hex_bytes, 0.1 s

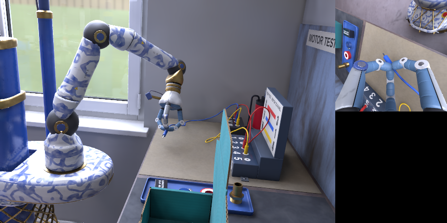R 20 421 1065, -11 85 -52, 24 53 81, 2, tips 0 -7 131, 9 4 133, -9 3 133. Base. Camera 496, 2 31 95, 100 -6 0

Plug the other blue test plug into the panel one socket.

7B77B37377627E9903FFF800800800800800800800800800800800800
